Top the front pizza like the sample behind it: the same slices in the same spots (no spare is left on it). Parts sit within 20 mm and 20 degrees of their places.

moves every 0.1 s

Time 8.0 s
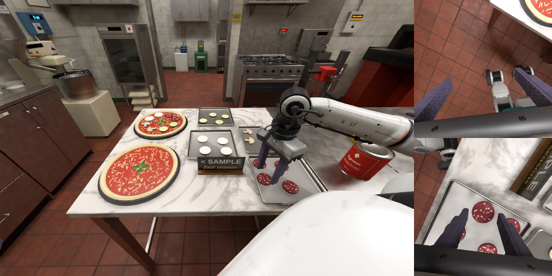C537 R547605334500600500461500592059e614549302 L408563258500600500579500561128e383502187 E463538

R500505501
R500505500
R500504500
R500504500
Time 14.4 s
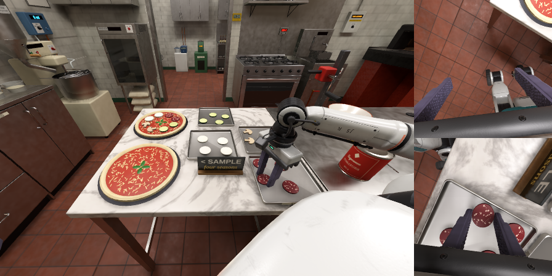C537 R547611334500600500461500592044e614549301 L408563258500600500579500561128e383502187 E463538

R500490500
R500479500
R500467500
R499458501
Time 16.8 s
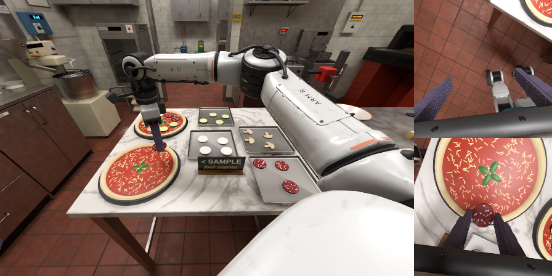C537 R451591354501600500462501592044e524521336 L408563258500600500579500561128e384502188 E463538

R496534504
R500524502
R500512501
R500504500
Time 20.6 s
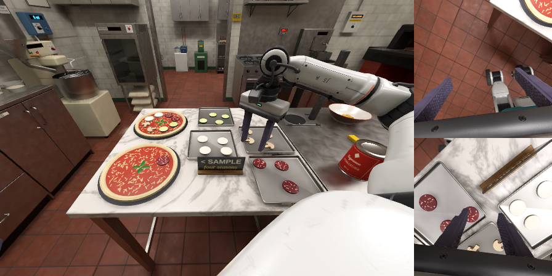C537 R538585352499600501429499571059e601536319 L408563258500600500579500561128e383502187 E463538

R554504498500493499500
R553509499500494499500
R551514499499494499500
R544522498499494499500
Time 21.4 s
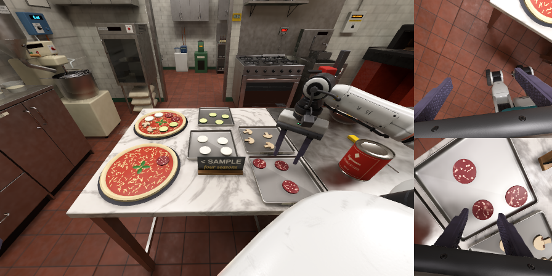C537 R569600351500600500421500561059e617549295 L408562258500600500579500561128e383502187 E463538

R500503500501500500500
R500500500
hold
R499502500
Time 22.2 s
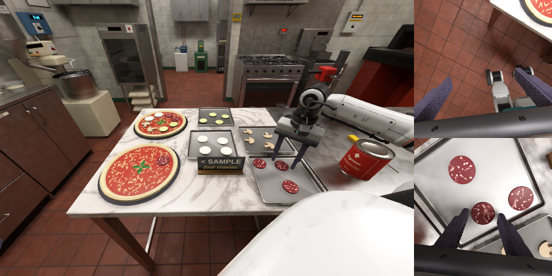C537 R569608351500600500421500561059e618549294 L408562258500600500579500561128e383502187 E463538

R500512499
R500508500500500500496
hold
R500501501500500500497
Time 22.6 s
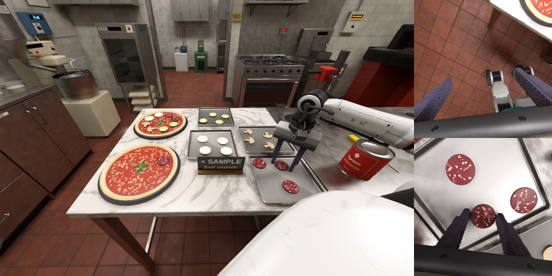C537 R569611351500600500421500561052e618548293 L408562258500600500579500561128e383502187 E463538

R500500500
R500500500500500500497
hold
hold
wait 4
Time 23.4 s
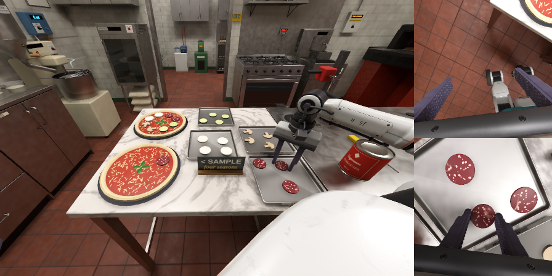C537 R569611351500600500421500561050e618548293 L408563258500600500579500561128e383502187 E463538

R500500499500499500497
R500500499500499500496
R500500500500500500509
hold
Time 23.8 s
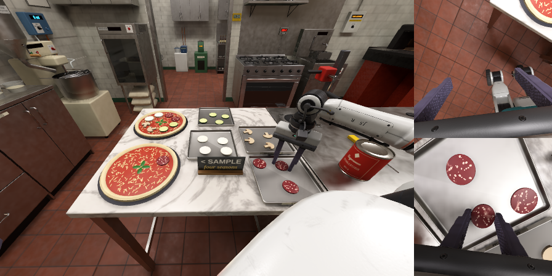C537 R569611351500600500420500561048e618548293 L408562258500600500579500561128e383502187 E463538

R500500500500500500497
R500500500500500500496
R500500500500500500509
hold
hold
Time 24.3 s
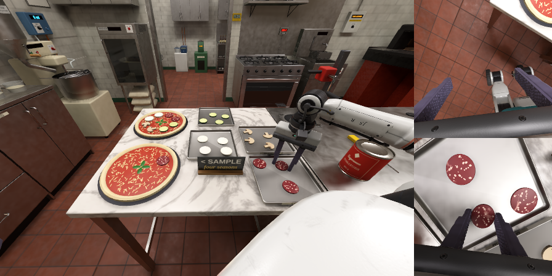C537 R569611351500600500420500561047e618548293 L408563258500600500579500561128e383502187 E463538

R500500500500500500497
hold
hold
hold
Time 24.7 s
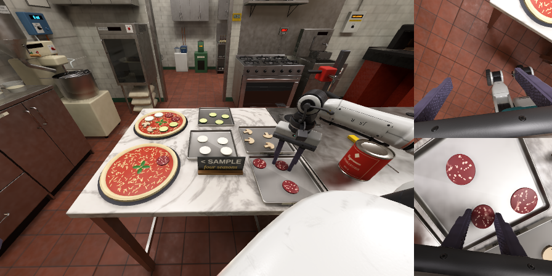C537 R569611351500600500420500561046e618548293 L408563258500600500579500561128e383502187 E463538

hold
hold
R500499500
hold
R500500500
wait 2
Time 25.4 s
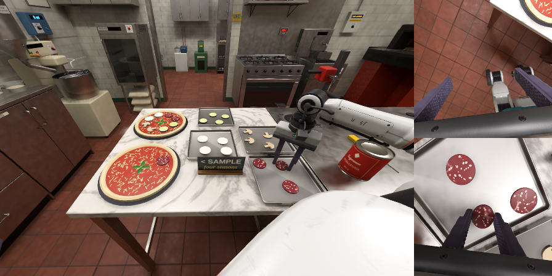C537 R569611351500600500420500561045e618548293 L408562258500600500579500561128e383502187 E463538

R500489500
R499477500
R492467501500499499500e494499513
R483461502500497499500e490496522
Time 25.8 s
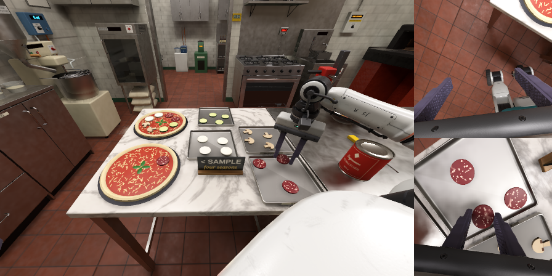C537 R567600351500600500420500560045e617548296 L408563258500600500579500561128e383502187 E463538

R470463504500496500500
R459470505499494500500
R452478506499493500500
R449485506500492500500
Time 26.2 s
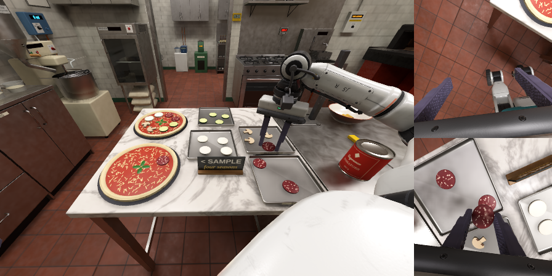C537 R551588353501600500415501553045e609541310 L408562258500600500579500561128e383502187 E463538

R447491507500492501500
R447494507500492501500
R447497506500492500500e464479530
R446499506500492500500
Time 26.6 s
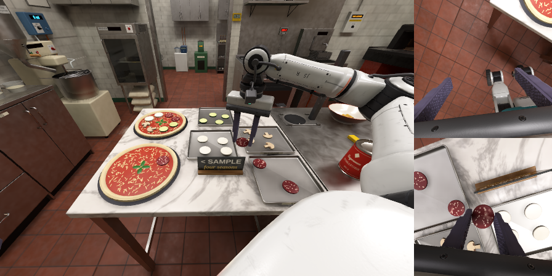C537 R524585356501600500408501540045e594533325 L408563258500600500579500561128e383502187 E463538

R446499507500491501500
R447500507501491501500
R447500507501492501500
R446500507500492501500
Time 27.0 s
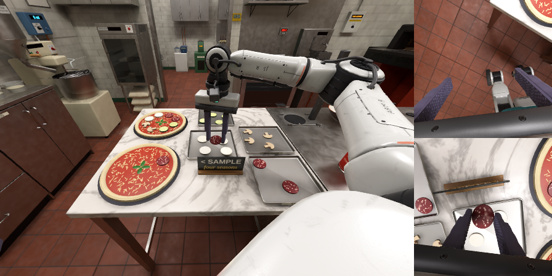C537 R500585359501600500404501528045e574527336 L408563258500600500579500561128e383502187 E463538

R446500506500492501500
R446500506501492501500
R447500507501492501500
R447501507501491501500
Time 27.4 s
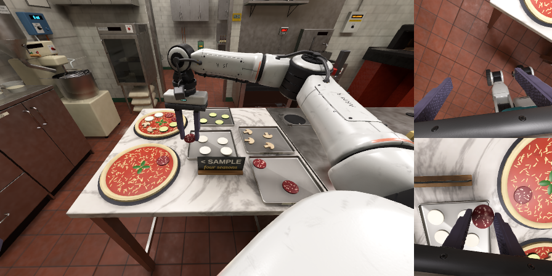C537 R476585361501600499401501516045e550525340 L408563258500600500579500561128e383502187 E463538

R447502507501491501500e446497498
R447503508500492500500e444497492
R448507508501492500500e443504489
R449512507501492501500e443510485
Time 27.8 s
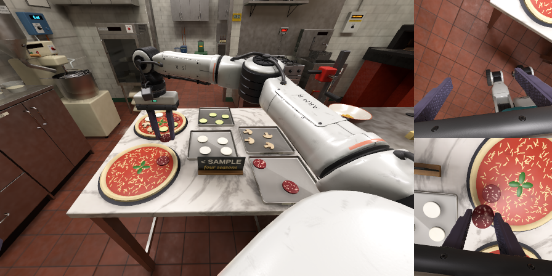C537 R452588364501600499400501502045e525525337 L408563258500600500579500561128e383502187 E463538

R456521507501493501500
R465527506501495501500
R479527505501497501500
R491522503
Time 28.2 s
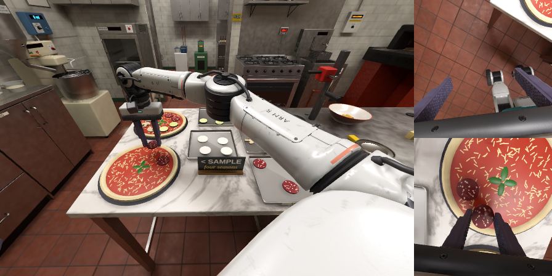C537 R439599365500600499400500496045e505532329 L408563258500600500579500561128e383502187 E463538

R498512502
R500504502501500500500
hold
hold
hold
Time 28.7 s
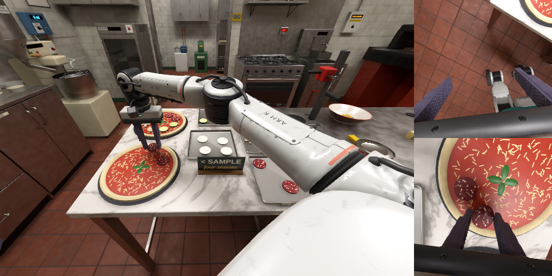C537 R439601366500600500400500495045e504534329 L408563258500600500579500561128e383502187 E463538

hold
hold
R500499501
hold
hold
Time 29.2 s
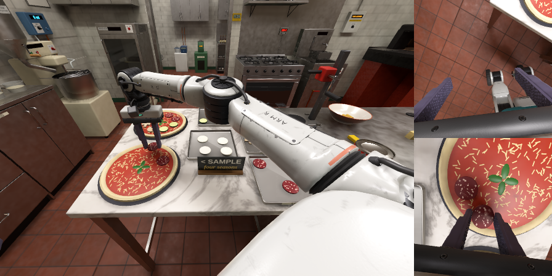C537 R439600366500600500400500496045e504534329 L408563258500600500579500561128e383502187 E463538

hold
R500508499
R500516499
R501518500
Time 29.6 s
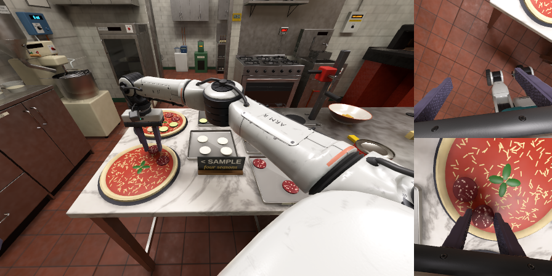C537 R439605366500600500400500496045e504535329 L408563258500600500579500561128e383502187 E463538

R500515501
R500511500
R500507499500500500514
R500503500
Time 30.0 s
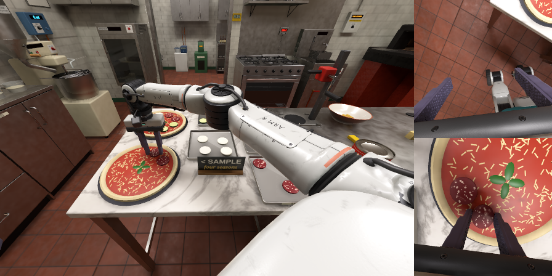C537 R439609366500600500400500496045e505538329 L408563258500600500579500561128e383502187 E463538

hold
hold
hold
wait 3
R500490500500500500494
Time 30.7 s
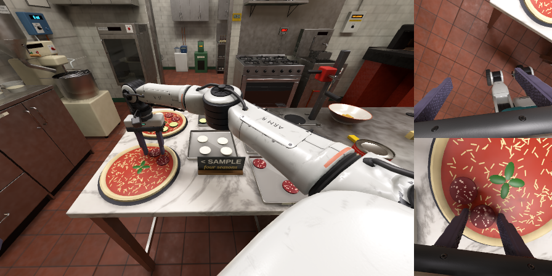C537 R439609366500600500400500496059e504538329 L408563258500600500579500561128e383502187 E463538

R503480501
R514475504500505501500
R528476507500510500500
R541484510499513500500
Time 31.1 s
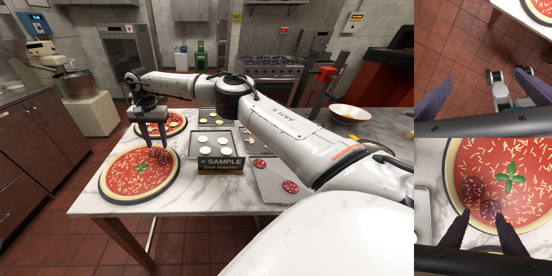C537 R445599368500600501400500503053e513532334 L408563258500600500579500561128e383502187 E463538

R547493512499516500500
R550498513499517500500
R550500512499517500500
R550500512499518500500
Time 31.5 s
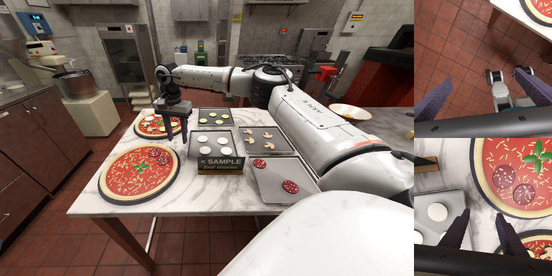C537 R467598373499600500404499528053e535530340 L408563258500600500579500561128e383502187 E463538

R550500513500518499500
R551500513500517499500e542498500
R550500513499517500500e539497498
R550500513499517500500
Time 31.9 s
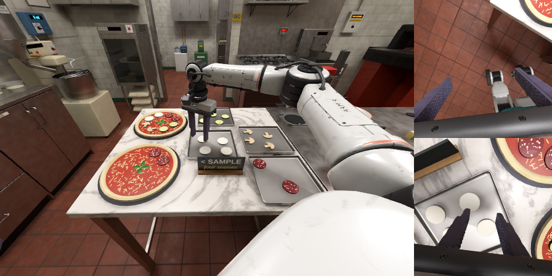C537 R489597379499600500415499553053e555530341 L408563258500600500579500561128e383502187 E463538

R550501513500517499500
R550500513500517499500
R550500513500517500500
R550500513500517500500
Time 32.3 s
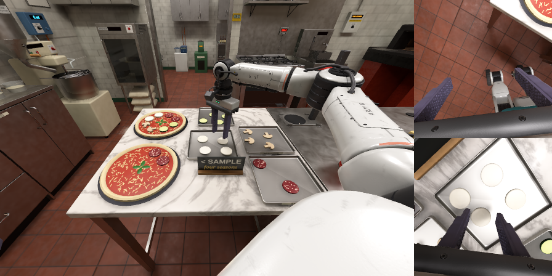C537 R512598385499600500433499574053e571531337 L408563258500600500579500561128e383502187 E463538

R550500513500517499500
R550500513500517499500
R550500513500517500500
R550499513500517500500
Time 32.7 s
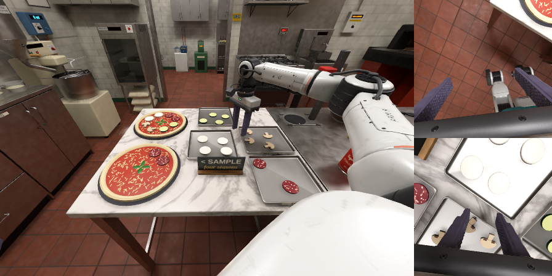C537 R534598391499600500454500589053e582533333 L408563258500600500579500561128e383502187 E463538

R550499513500517499500
R549500513500517499500
R549501513500517500500
R547502512500516500500e508499495
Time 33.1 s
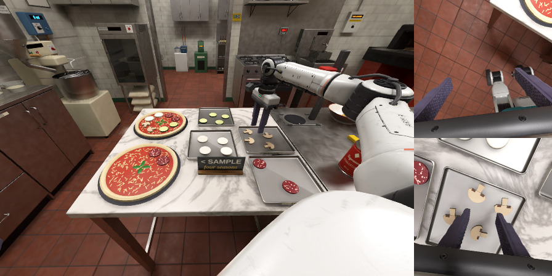C537 R557598397499600500480500598053e589535329 L408563258500600500579500561128e383502187 E463538

R542503511500515499500
R530507508500510499500
R518511504500506499500
R508508502
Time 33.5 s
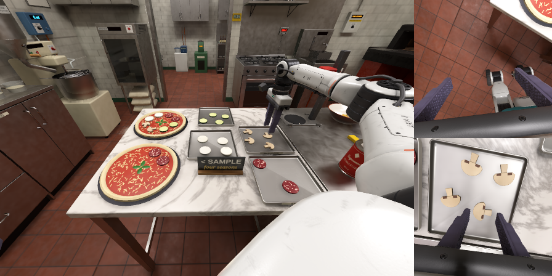C537 R570601400500600499496501600053e590535328 L408563258500600500579500561128e383502187 E463538

hold
hold
hold
hold
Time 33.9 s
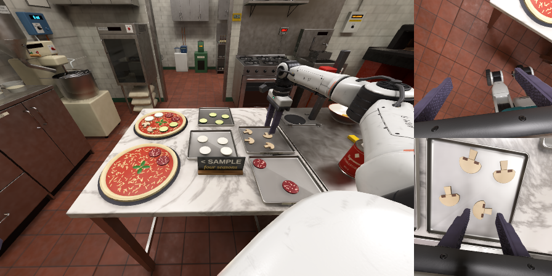C537 R571601401500600500497500600053e590535328 L408563258500600500579500561128e383502187 E463538

hold
R499500500
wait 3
R500509499
R500518499500499500500
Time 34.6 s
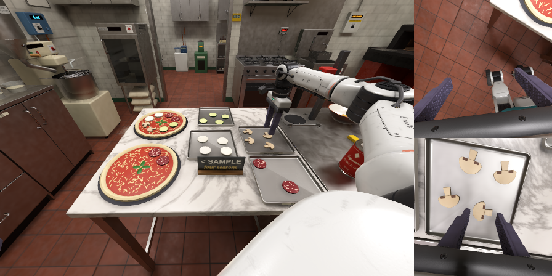C537 R571603400500600500496500600053e590536328 L408563258500600500579500561128e383502187 E463538

R500520500
R500517500501499500497
R500512500501500500496
R500507500
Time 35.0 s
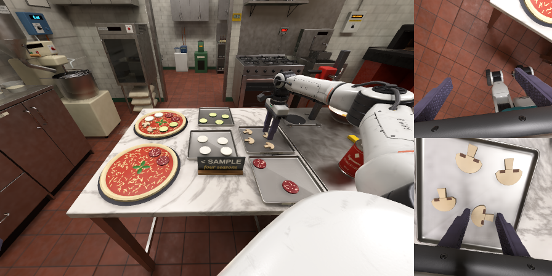C537 R571611400500600500496500600049e591538328 L408563258500600500579500561128e383502187 E463538

R500504500
R500501500500500500497
R500500500
R500500500500500500497
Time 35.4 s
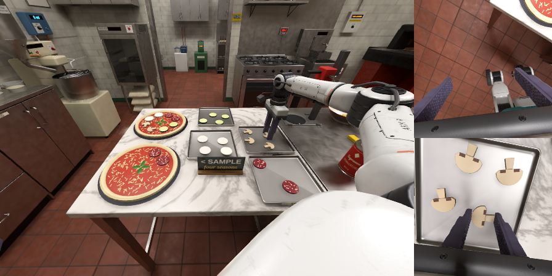C537 R571611400500600500496500600046e591538328 L408563258500600500579500561128e383502187 E463538

hold
hold
hold
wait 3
R500489500
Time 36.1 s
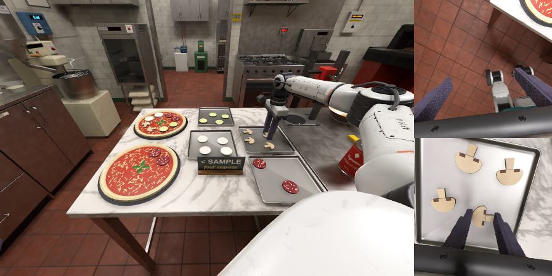C537 R571611400501600500496500600043e591538328 L408563258500600500579500561128e383502187 E463538

R499478499
R493467496499501500500
R486461493499503500500
R474463488500506500500
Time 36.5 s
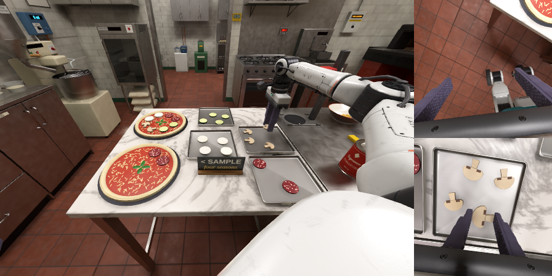C537 R566596398500600500499500600043e591535327 L408563258500600500579500561128e383502187 E463538

R464470483500508500500
R458478480500509500500
R455485478499510500500e495492502
R454490477499511500500
